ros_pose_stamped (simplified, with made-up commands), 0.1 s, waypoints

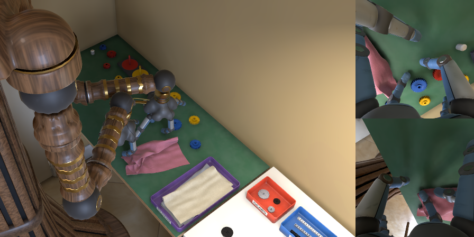R 309 106 802, -9 10 -99, 63 -77 -13, 42, tips 0 -32 179, 146 0 158, 1 30 179, -146 0 157. L 503 161 803, -3 14 -99, -37 92 14, 44, tips 0 32 179, 146 0 158, 0 -32 179, -146 0 157. Base. Camera 21 -1018 2297, 29 59 -75, 91 -41 3
right_pose: {position: {x: 0.3090, y: 0.1059, z: 0.8021}, orientation: {x: -0.940, y: -0.335, z: 0.025, w: 0.062}}
right_gripper: {position: 0.0423}
right_thumb: {thumb_x: 0.0000, thumb_y: -0.0318, thumb_z: 0.1793}
right_index: {index_x: 0.1456, index_y: 0.0001, index_z: 0.1580}
right_middle: {middle_x: 0.0007, middle_y: 0.0301, middle_z: 0.1785}
right_ring: {ring_x: -0.1461, ring_y: 0.0000, ring_z: 0.1573}
left_pose: {position: {x: 0.5028, y: 0.1608, z: 0.8030}, orientation: {x: 0.187, y: -0.980, z: -0.071, w: 0.004}}
left_gripper: {position: 0.0439}
left_thumb: {thumb_x: 0.0000, thumb_y: 0.0320, thumb_z: 0.1787}
left_index: {index_x: 0.1457, index_y: 0.0000, index_z: 0.1578}
left_middle: {middle_x: -0.0002, middle_y: -0.0316, middle_z: 0.1790}
left_ring: {ring_x: -0.1459, ring_y: 0.0000, ring_z: 0.1573}
base: {forward: 0.0000, left: 0.0000, turn_left: 0.000}

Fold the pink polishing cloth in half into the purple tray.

right_pose: {position: {x: 0.3057, y: 0.1123, z: 0.8017}, orientation: {x: -0.940, y: -0.335, z: 0.026, w: 0.064}}
right_gripper: {position: 0.0421}
right_index: {index_x: 0.1459, index_y: 0.0001, index_z: 0.1577}
right_middle: {middle_x: 0.0015, middle_y: 0.0300, middle_z: 0.1784}
right_ring: {ring_x: -0.1452, ring_y: 0.0000, ring_z: 0.1576}
left_pose: {position: {x: 0.4997, y: 0.1655, z: 0.8023}, orientation: {x: 0.188, y: -0.980, z: -0.070, w: 0.002}}
left_gripper: {position: 0.0446}
left_index: {index_x: 0.1455, index_y: 0.0000, index_z: 0.1582}
left_middle: {middle_x: -0.0004, middle_y: -0.0315, middle_z: 0.1792}
left_ring: {ring_x: -0.1451, ring_y: 0.0000, ring_z: 0.1577}
base: {forward: 0.0000, left: 0.0001, turn_left: -0.001}
